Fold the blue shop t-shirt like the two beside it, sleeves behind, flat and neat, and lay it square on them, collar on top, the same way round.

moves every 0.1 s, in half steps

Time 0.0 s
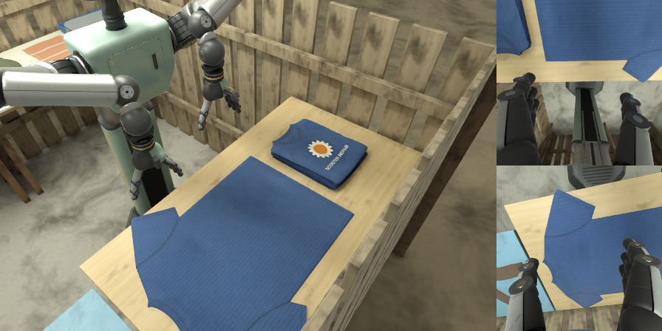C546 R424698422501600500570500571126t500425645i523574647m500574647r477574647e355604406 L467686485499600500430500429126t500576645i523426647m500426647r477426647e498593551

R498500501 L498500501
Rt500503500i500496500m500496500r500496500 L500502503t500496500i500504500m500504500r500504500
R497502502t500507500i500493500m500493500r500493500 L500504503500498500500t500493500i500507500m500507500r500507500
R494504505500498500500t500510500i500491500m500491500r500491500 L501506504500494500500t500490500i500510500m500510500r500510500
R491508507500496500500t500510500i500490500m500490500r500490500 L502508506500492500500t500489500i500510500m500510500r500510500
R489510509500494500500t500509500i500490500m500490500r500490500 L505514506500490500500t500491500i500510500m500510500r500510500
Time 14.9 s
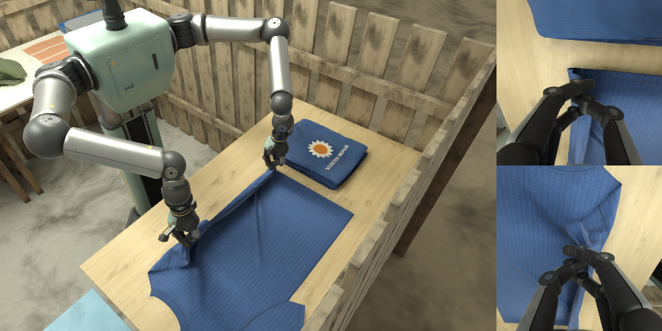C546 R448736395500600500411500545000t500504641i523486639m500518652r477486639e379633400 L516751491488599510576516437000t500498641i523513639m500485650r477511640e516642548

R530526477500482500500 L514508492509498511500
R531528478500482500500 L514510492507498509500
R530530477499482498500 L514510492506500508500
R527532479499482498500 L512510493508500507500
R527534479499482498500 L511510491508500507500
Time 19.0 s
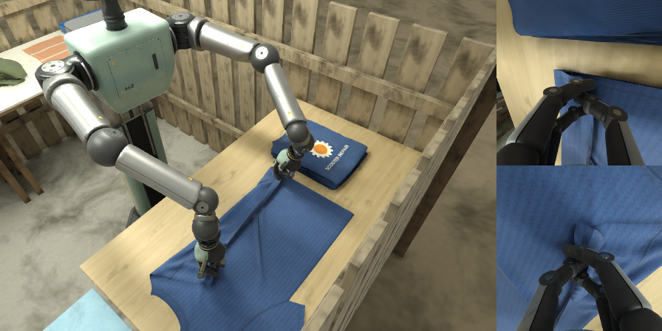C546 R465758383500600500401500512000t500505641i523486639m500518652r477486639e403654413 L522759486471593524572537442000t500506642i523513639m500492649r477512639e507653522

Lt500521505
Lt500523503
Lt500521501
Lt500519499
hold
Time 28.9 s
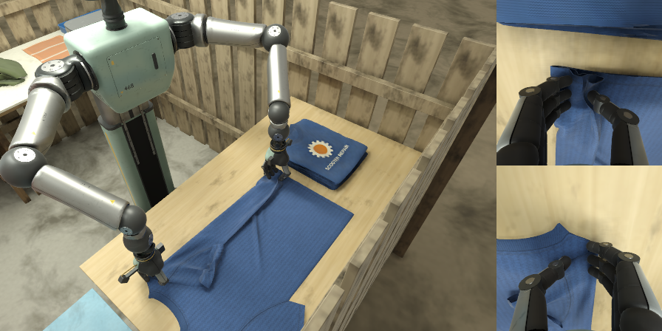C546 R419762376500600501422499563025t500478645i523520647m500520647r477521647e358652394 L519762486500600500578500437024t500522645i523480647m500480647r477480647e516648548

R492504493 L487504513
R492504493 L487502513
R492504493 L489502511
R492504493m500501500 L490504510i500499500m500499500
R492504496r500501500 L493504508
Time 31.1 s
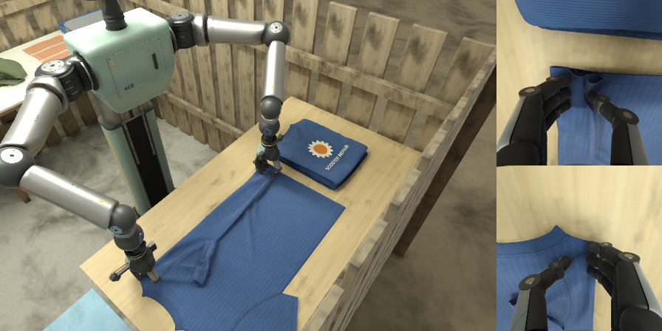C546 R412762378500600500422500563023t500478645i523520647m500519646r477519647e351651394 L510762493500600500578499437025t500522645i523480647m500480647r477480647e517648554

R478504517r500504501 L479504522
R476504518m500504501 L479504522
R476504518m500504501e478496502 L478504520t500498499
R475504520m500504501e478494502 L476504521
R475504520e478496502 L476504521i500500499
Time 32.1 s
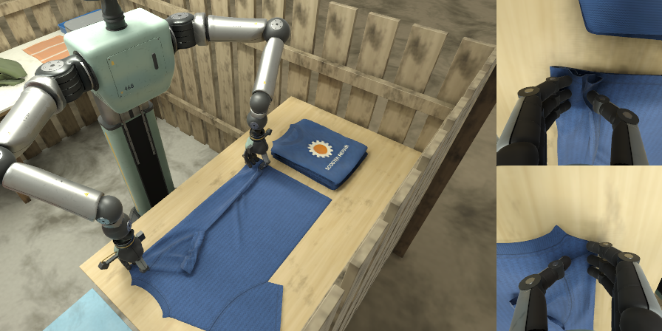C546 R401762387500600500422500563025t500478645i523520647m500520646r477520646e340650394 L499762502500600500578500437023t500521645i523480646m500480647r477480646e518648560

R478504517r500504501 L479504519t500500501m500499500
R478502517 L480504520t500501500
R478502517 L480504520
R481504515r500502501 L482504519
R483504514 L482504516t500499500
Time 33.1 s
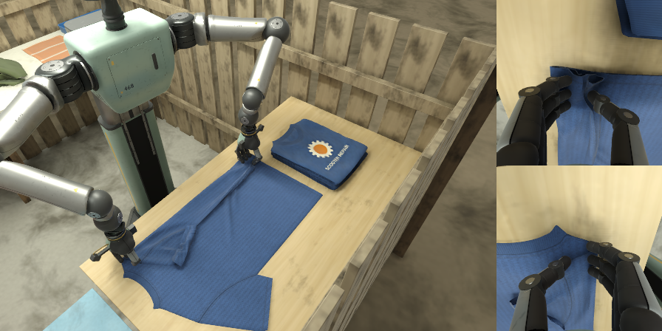C546 R394762393500600500422500563025t500478645i523520647m500521646r477520646e332650395 L492762508500600500578500437024t500522645i523480647m500480646r477480646e518649564

L495504507t500498500
hold
L497504505r500498501
Rm500502502
Lt500499500
R495502504t500498500i500503500m500505501r500505501 Lt500501500i500498500m500498500r500497500
R495500504t500494500i500506500m500510501r500509501 L498502504t500505500i500494500m500494500r500493500
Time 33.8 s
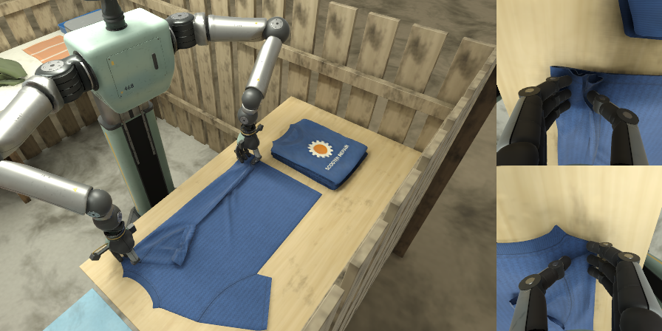C546 R393762394500600501422500563025t500478645i523520647m500520647r477520647e331650395 L491762509500600500578500437024t500521645i523480647m500480646r477479647e518649564

R497494502t500493500i500508500m500513501r500512501 L498498504t500507500i500492500m500492500r500491500
R500484503t500494500m500512500r500512500 L498494504t500508500i500492500m500493500r500492500
R502474503499498498500m500509500r500509500 L498488501i500494500m500497500
R507470505499496498500i500501500m500500499r500501500 L500482500t500503500i500499500m500501500r500501500
R509472505500494500500m500496499r500496500 L500478500t500499500m500501500r500501500
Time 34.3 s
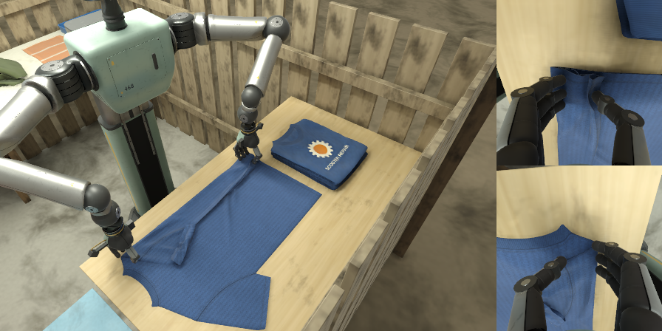C546 R394756394500600500421500562045t500471645i523528647m500534647r477533647e329649396 L491759509500600500578500437039t500529645i523471647m500473646r477471647e518648565

R517484509500490500500m500495499 L499480498t500491498i500505499m500503499r500504499
R525494513498484501500r500496500 L499484496t500484495i500508498m500506498r500507498
R541498516500480500500m500498500 L501490494t500500501i500500501m500500501r500501500
R554500521500478500500e562490492 L502496493t500505502i500499501m500498501r500500501
R568500525500478500500e578492492 L505500486t500508502r500498501
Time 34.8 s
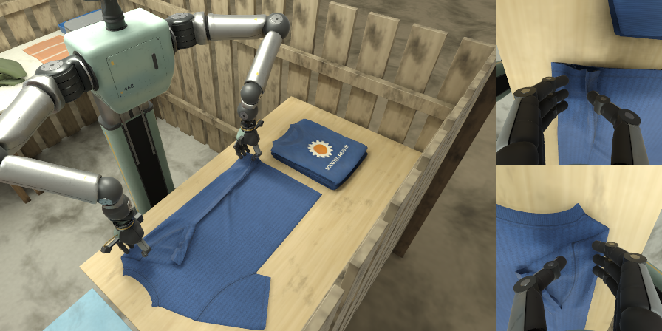C546 R403754398500600500413500549041t500470645i523528647m500529647r477528647e339647394 L491756507500600500578500437031t500523644i523475647m500475646r477475646e518646564

R578500528500478500500 L507502479m500499500
R581502528500476500500 L508502478
R579500527500476500500 L507500479
R571500526500478500500 L505500483
R559500520499478498500 L504502489
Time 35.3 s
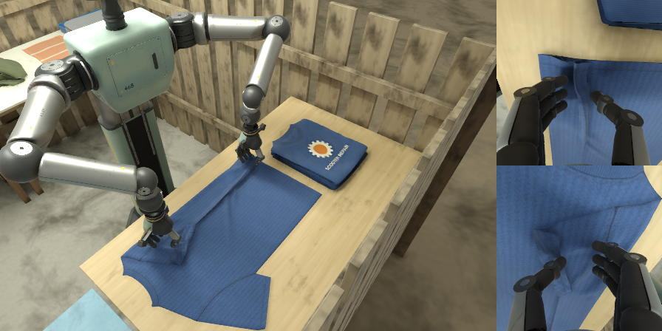C546 R424754405499600500404499529040t500470645i523528647m500528647r477528647e361647394 L494756502500600500578500437036t500528645i523474647m500474647r477474647e518646560

R544502514499482498500 L503506495
R531504511500486500500 L500510497
R519512508502490499500 L499516498
R514520505 L499518498
R507524502500498500500 L499516498
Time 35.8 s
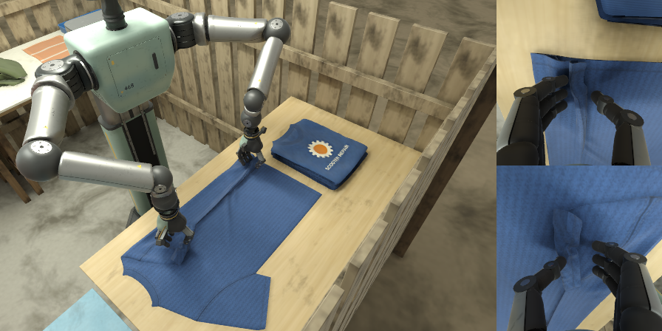C546 R433757408500600500402500517040t500470645i523528647m500528647r477528647e370649396 L494759501500600500578500437036t500528645i523474647m500474647r477474647e518647558

R505522503500498500500 L500512500e501502494
R504516502499498498500 L501510502e501498494
R501510502
R498504501 L497502500
hold
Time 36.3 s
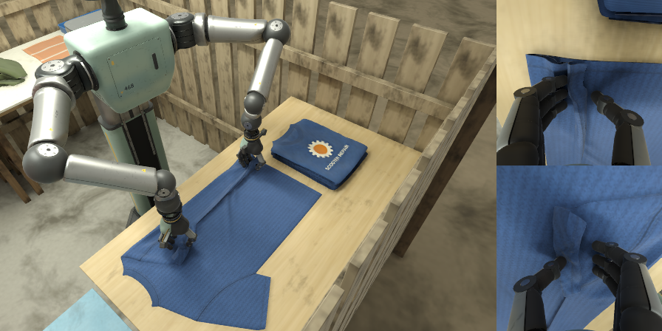C546 R434761408500600500401500516040t500470645i523528647m500528647r477528647e372651397 L494761500500600500578500437036t500528645i523474647m500474647r477474647e518648557

hold
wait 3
R501500502 L500500500
R506500501 L502500499
R509500498 L503500498
R512500499 L505500496
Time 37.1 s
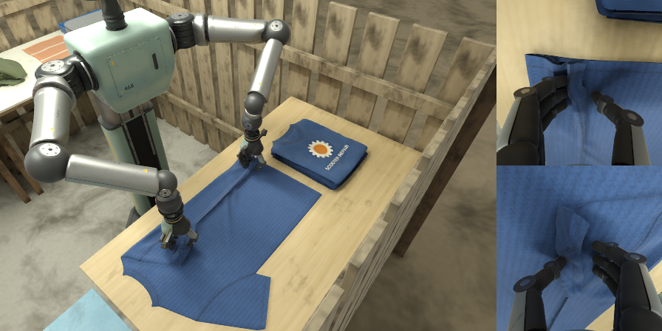C546 R435761408500600500401500516040t500470645i523528647m500528647r477528647e373651397 L495761500500600500578500437036t500528645i523474647m500474647r477474647e518648556

R513500500 L506500495
R514500499 L508500494
R516500498 L508500491
R520500497 L508500491
R522500498e526498507 L509500493
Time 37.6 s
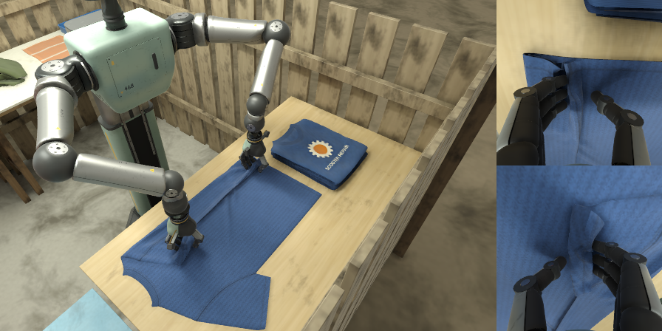C546 R440761407500600500401500516040t500470645i523528647m500528647r477528647e377652398 L498761497500600500578500437036t500528645i523474647m500474647r477474647e518648555

R522500498e525494509 L512500493
R523498497 L513500490
R522500496 L514500489
R523502497 L514500489
R523500497 L514500489
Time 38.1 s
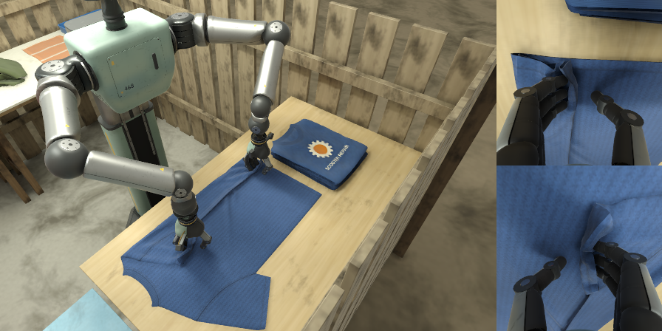C546 R447761406500600500401500516040t500470645i523528647m500528647r477528647e383651401 L502761494500600500578500437036t500528645i523474647m500474647r477474647e517648554

R523500497 L514500489
R523500497 L514500489
R523500497 L515500486
R525498496 L516498488
R523494497 L516494488
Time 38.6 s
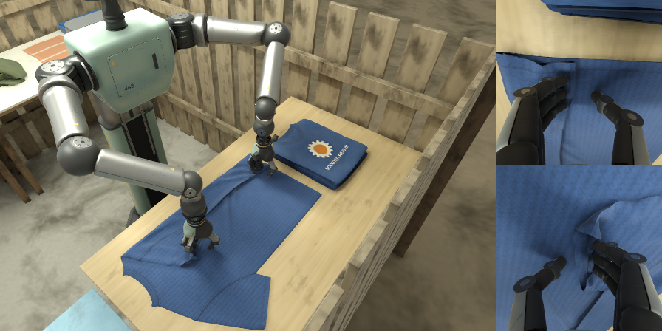C546 R454761405500600500401500516040t500470645i523528647m500528647r477528647e389652404 L506761491500600500578500437036t500528645i523474647m500474647r477474647e517648551

R522488498 L516488488
R520484497 L517484489
R518480496 L515482490
R516478498 L514480492
R517478499 L514476492
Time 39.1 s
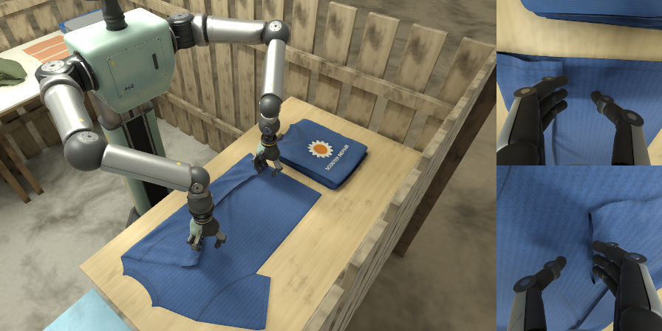C546 R459756404500600500401500516040t500470645i523528647m500528647r477528647e393650406 L511756488500600500578500437036t500528645i523474647m500474647r477474647e517646550

R514478499 L512476493
R513478497 L511478494
R512480499 L511480494
R508484501 L509484495
R506488501 L505488496
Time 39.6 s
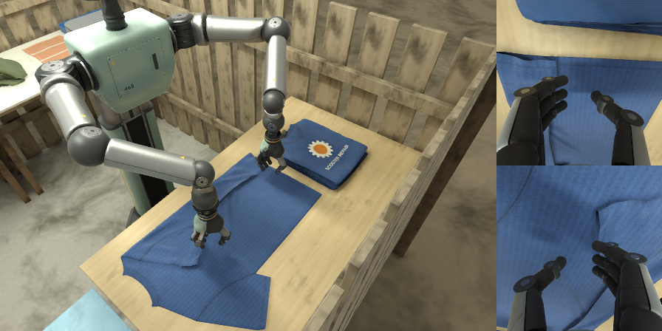C546 R463750404500600500401500516040t500470645i523528647m500528647r477528647e396647407 L514751486500600500578500437036t500528645i523474647m500474647r477474647e517643550

R503492498 L503492498
R502494499 L502494499
hold
hold
L498500501
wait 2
B506500502
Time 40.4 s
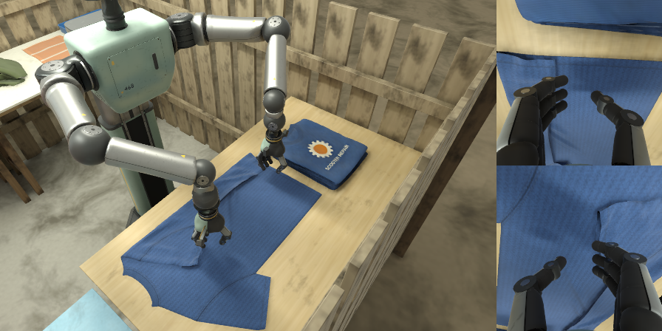C546 R464749403500600500401500516040t500470645i523528647m500528647r477528647e396647408 L515750486500600500578500437036t500528645i523474647m500474647r477474647e517642550

B515499505
B526498508
B535497511
B542497514
B545497515
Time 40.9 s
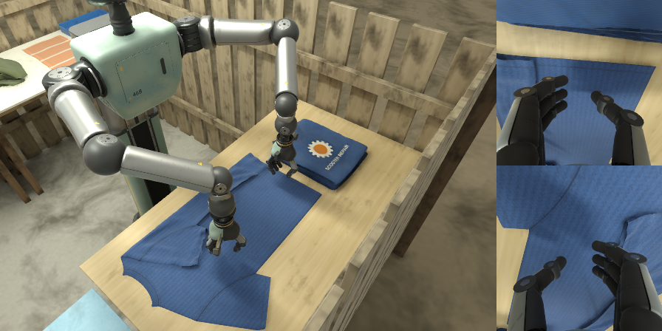C546 R478750395500600500401500513040t500470645i523528647m500528647r477528647e411647397 L526750479500600500580500440036t500528645i523474647m500474647r477474647e526642543

B545498514
B544498514
B539498513
B531498511
B523498508
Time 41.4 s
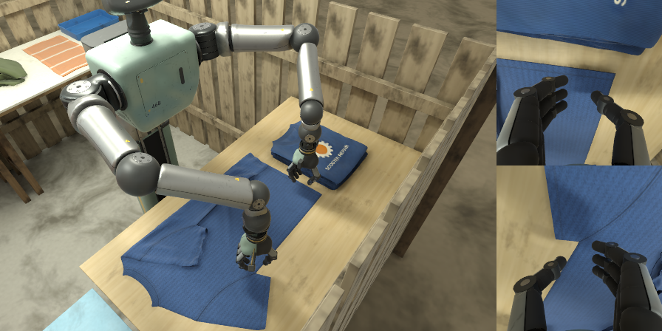C546 R501750384500600500400500508040t500470645i523528647m500528647r477528647e433647383 L544750470500600500583500444036t500528645i523474647m500474647r477474647e541642535

B513499504
hold
hold
hold
hold
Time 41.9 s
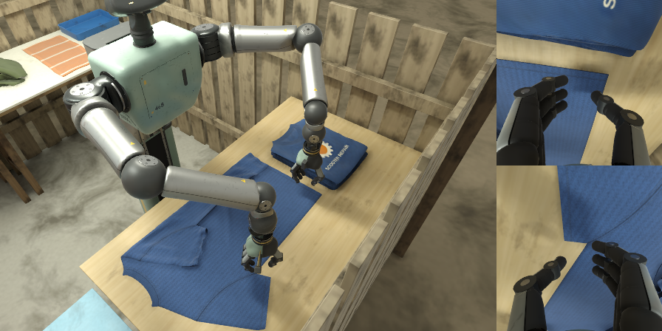C546 R503749383500600500400500507040t500470645i523528647m500528647r477528647e436647381 L546750470500600500583500444036t500528645i523474647m500474647r477474647e543642534

hold
hold
hold
hold
R498500497t500501500i500499500m500499500r500499499 L500500500t500497500i500503500m500503500r500503500
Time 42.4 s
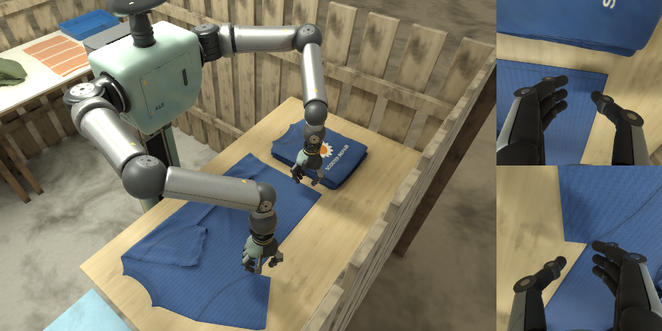C546 R503749383500600500400500507040t500470645i523528647m500528647r477528647e436647381 L547750469500600500583500444036t500528645i523474647m500474647r477474647e543642534

R495500491 L502502499t500496499i500502499m500502499r500502499
R495500484 L500504497500502500500t500487496i500507498m500507498r500507498
R494500477500502500500 L502504496t500499500i500501500m500502500r500501500
R492502471 L505504493500502500500t500494499i500504500m500503500r500503500
R490504465 L505506493500504500500t500504502i500498501m500498501r500499501
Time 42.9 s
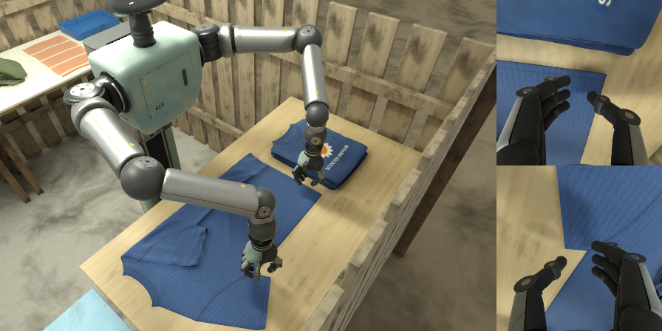C546 R502750377500600500400500508039t500471645i523527647m500527647r477527646e435647380 L548751468500600500582500443025t500521643i523479646m500478646r477478646e543643532

R490504462500502500500 L505508491r500499501
R490504462 L505510491500504500500
R489508460500502500500 L507510492500504500500
R489510460 L506512495499504498500
R490512465499502498500 L505512493499504498500
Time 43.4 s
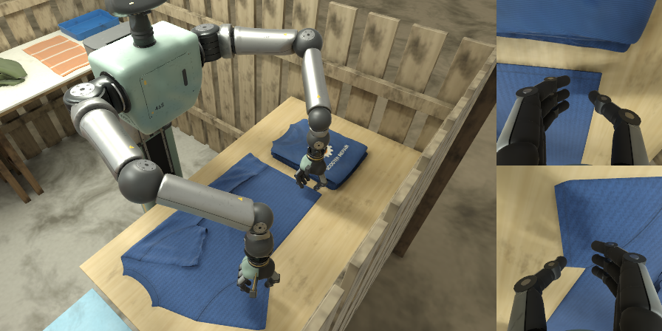C546 R500752366500600500400500509039t500471645i523527647m500527647r477527646e434649379 L550754466500600500580500440029t500524645i523477646m500477646r477477647e543644529

R493512468 L505512493500504500500
R492514471500504500500 L503514495500504500500
R494514477 L503514498500504500500
R495516484 L502514499500504500500
R496516488499502498500 L500514500
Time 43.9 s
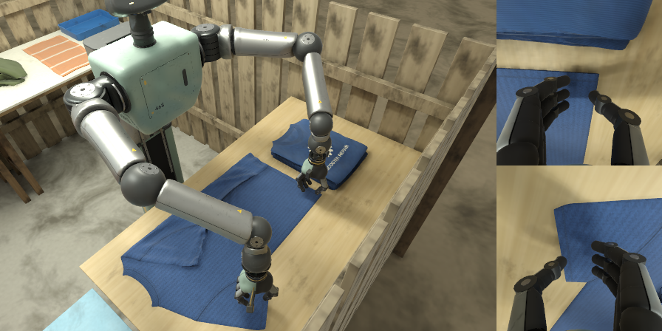C546 R499755359500600500401500512039t500471645i523527647m500527647r477527646e434652380 L551758464500600500578500437029t500524645i523477646m500477646r477477647e542646527

R497516490 L500516500
R497514492 L500514500
R498516497 L500514500
R499518498 L500512500
R499516498 L498510501
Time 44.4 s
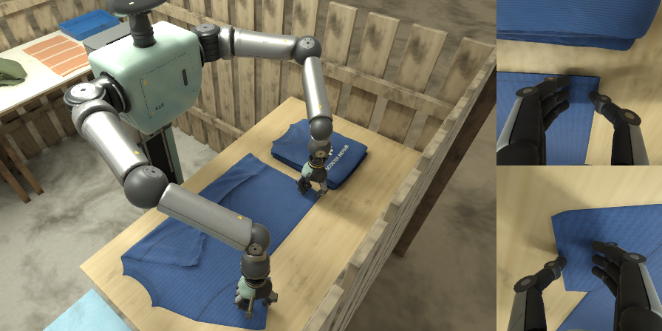C546 R498760357500600500401500512039t500471645i523527647m500527647r477527646e435655381 L552762464500600500578500437029t500524645i523477646m500477646r477477647e542649526

R497512500 L498508501
R498508501 L498506501
R498506501 L498504501
hold
hold
